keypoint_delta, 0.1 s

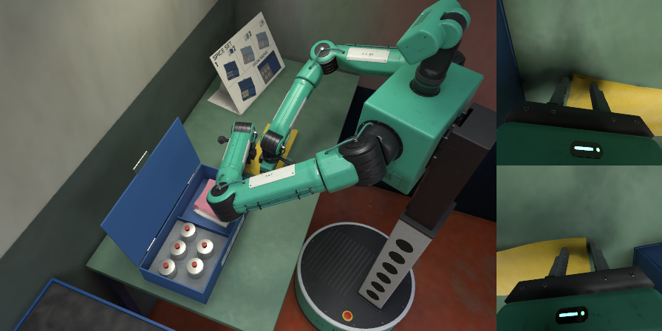R 79 1269 956, -1 100 5, -42 4 -91, 42. L -18 1268 1003, 3 100 2, 41 -3 91, 42. Base. Camera 2135, -1 78 62, 100 1 0

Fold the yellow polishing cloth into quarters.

R500504500500500500500500500 L500505499 B500500500
